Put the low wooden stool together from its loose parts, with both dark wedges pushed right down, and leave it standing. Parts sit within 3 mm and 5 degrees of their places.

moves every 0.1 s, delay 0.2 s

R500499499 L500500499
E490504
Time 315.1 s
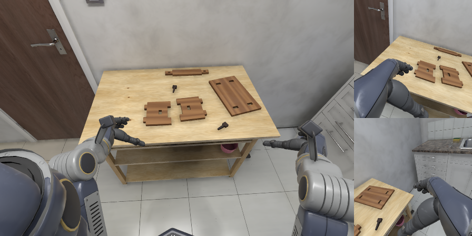C550 R579606318483568571595491531096t515488623i521606624m504606625r487607622l472604602e554635224 L464617332559570540558498419096t515512623i521394624m504394625r487393622l472396602e465628229 E518550

E468512
R499500499 E443522
E431526
E442522
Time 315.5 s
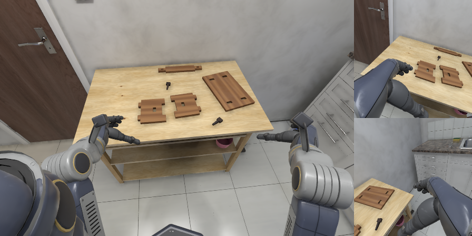C552 R572605324477568570592491538096t515488623i521606624m504606625r487607622l472604602e555635229 L457617330556570545564498423096t515512623i521394624m504394625r487393622l472396602e465627226 E514552

hold
hold
hold
hold
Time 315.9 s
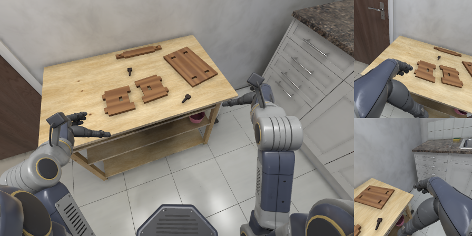C557 R549604339462568563581491558096t515488623i521606624m504606625r487607622l472604602e553633243 L435615319544570556580498440096t515512623i521394624m504394625r487393622l472396602e467626220 E500557

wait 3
Rt500499500i500502500
Rt500493497i500508496m500504498r500502499
Rt500485492i500516491m500512493r500509495l500505497
Rt501480487i500521486m500518488r500513492l499509494
Rt501482487i500519485m500518486r500520485l498516486
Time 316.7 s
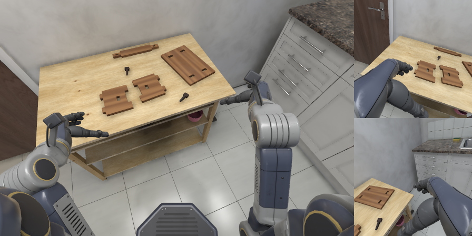C557 R548604340462568563581491559096t515487623i521607624m504607625r487607621l472604602e553633243 L434615318544570557580498440096t515512623i521394624m504394625r487393622l472396602e467626220 E500557

Rt499490491l498516484
Rt499495495m500507494r500510492
Rt499499497r500504496
Rl499503496
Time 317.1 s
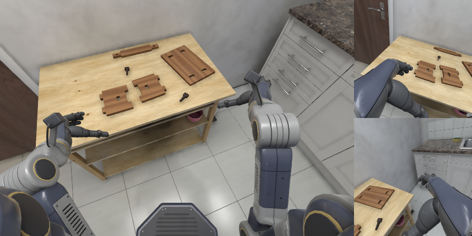C557 R548604340462568563581491559096t516465609i521628609m504627611r487627608l471618592e553633243 L434615318544570557580498440096t515512623i521394624m504394625r487393622l472396602e467626220 E500557

Rr500501499l499503496 Lm500501500
Li498500500m500515500r500508501l500501501
Li496500500m500547485r500538496l502520507
Rl499503496 Li495500500m501555465r502563471l505552498
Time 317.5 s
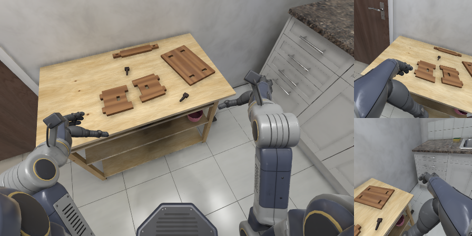C557 R548604340462568563581491559096t515464606i521630607m504630608r487631604l470622587e553633243 L434615318544570557580498440096t515512623i521394624m504395625r487393622l472396602e467626220 E500557

Lm502542453r502554450l507563471
Li498500500m502518464r502527451l505542452
Lr501505473l502514464
Ll500500482
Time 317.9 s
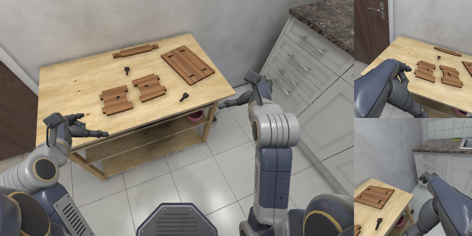C557 R548604340462568563581491559096t515464606i521630607m504630608r487631604l470623586e553633243 L434615318544570557580498440072t515512623i516396624m505454585r489459584l478457589e467626220 E500557

Lr501500498l500499496
R499499499501496499500t500506507i500491507m500492507r500492507l502492509 L501500507499503501500t500492501i500508501m500500499r500500498l501499496
R497498501501490497500t500512510i500488510m500488510r500488510l502490511 L503502522498508502500t500488501i500511501
R494498502502483495500i500488510m500488510r500488510l501495505 L505509537497511503500t500487501i500512501
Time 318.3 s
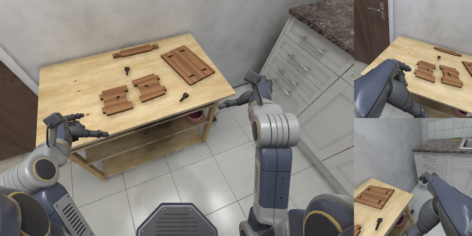C557 R548603340461568562580491559096t515464606i521629607m504630608r487631604l470623586e553633243 L435615318544570556580498440071t515512623i516395624m506457575r490460567l478462561e467626220 E500557

R491499503503477494500t500509506i500495504m500495504r500495504l500496503 L507518547496511503500t500487500i500513500
R488502502504474493500m500499500r500496503 L509523551497510503500t500496501i500505501
R486504501504473493500t500501501i500495502m500497501r500497502l500498502 L510526551497509504500t500484500i500516500m500500498r500499498l500500498
R483507498505472493500t500494496i500497502m500497502 L510527550498508504500t500498500i500501500m500500501r500499500l500501500
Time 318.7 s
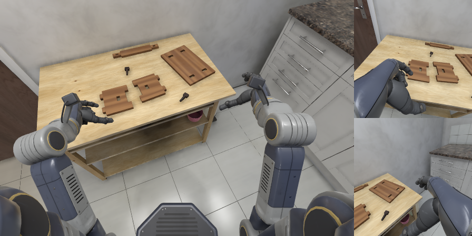C557 R545603341450570552559483579096t515477617i521617618m504618618r487619615l472614595e553633243 L438621335549575545570498428047t515496624i516412625m506456574r490460566l479461560e454632234 E500557

R481510497505472494500t500498499i500498501 L509528549498507504500t500486499i500514499m500500499r500500499l500500499
R479512497506472494500t500503502m500501500 L507530549498506504500t500502500i500497500m500500501r500500501l500500501
R478514496506472494500t500512505i500494502m500497500 L506530549499505504500t500502500
R477516495507472494500t500501500i500501500m500499500 L505530549499505504500
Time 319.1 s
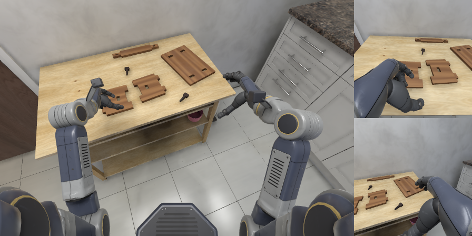C557 R536607340440573533520473594096t515475616i521614619m504616620r487616616l472613596e553633244 L442634357550579535560498420032t515486625i515422625m506456574r490460565l479461559e443633248 E500557

R476518494507472493500t500501500i500501499 L505531549498505505500
R475519493507473493500t500496499i500503499 L503530547499505505500
R475520493508473494500t501499499m500501500 L501528544499504504500
R475521492508473493500t500499499 L500523536499503504500e489484532
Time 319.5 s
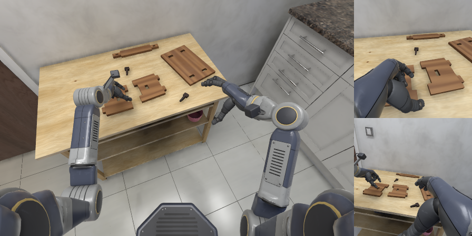C557 R526615337437577514476464590096t515480618i521614619m504615620r487616617l472613596e554633247 L444648379547584528553499415038t515490625i515417626m506456574r490460566l478461559e436629264 E500557

R475522492508473493500 L500516525500502503500
R475522491508473493500t500499500 L499509514500501502500
R475522491509473493500t501500500 L500503505
R476522491509474492500t501500500
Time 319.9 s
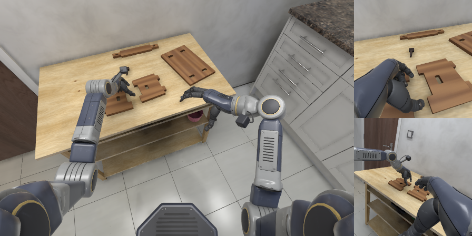C557 R515625334443582498439459568096t515479618i521615619m504615620r487616617l472613596e556632251 L444657393544586524549500413038t515490625i515417626m506456574r490460566l478461559e432623278 E500557

R476523490509474492500t500501500
R477523490510474492500t499500500
R477523491510474492500
R478523491509474491500
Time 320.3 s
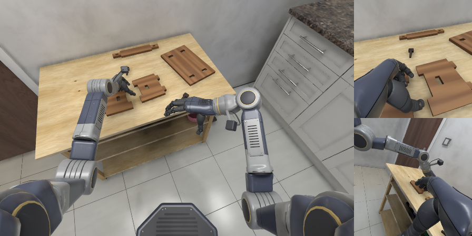C557 R504636330456589489413462531096t516479618i521615619m504615620r487616617l472613596e557631259 L444657394543587524549500413038t515490625i515417626m506456574r490460566l478461559e431622279 E500557

R479523490509475491500
R480522489509475491500
R481522489510475490500
R483521490509475490500
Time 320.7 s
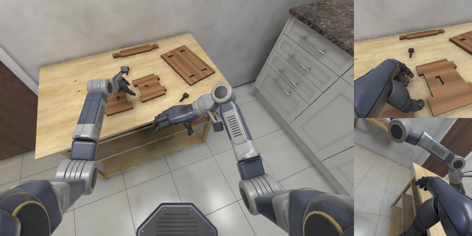C557 R495647326474596488404473490096t515479618i521615619m504615620r487616617l472613596e557628269 L444657394543587524549500413038t515490625i515417626m506456574r490460566l478461559e432622279 E500557

R485519491508477491500
R488516493507481493500
R492511494505486495500
R496506496503492497500
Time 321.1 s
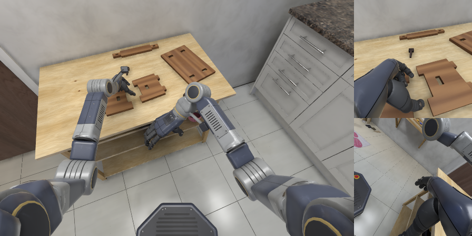C557 R489656322492600494412490453096t515479618i521615619m504615620r487616617l472613596e554624278 L444657394543587524549500413038t515490625i515417626m506456574r490460566l478461559e432622279 E500557

R499502497502497499500
hold
R501499499500500500500
hold
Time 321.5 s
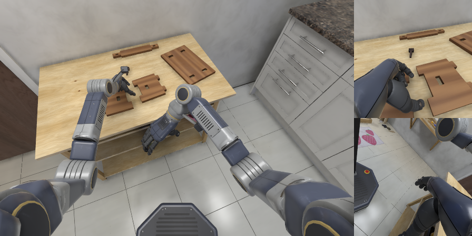C557 R487659321496600498418496444096t515479618i521615619m504615620r487616617l472613596e553623281 L444657394544587524549500413038t515490625i515417626m506456574r490460566l478461559e432622279 E500557

hold
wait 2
R501499498 L501498498
hold
hold
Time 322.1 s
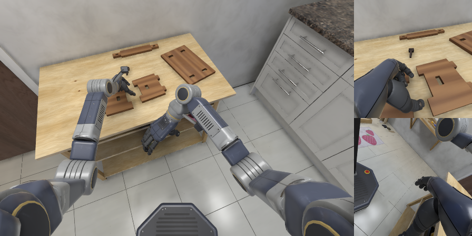C557 R487659321497600498418496444096t515479618i521615619m504615620r487616617l472613596e553623281 L444657394544587524549500413038t515490625i515417626m506456574r490460566l478461559e432622279 E500557

hold
B502501499
B508505497
B517510495
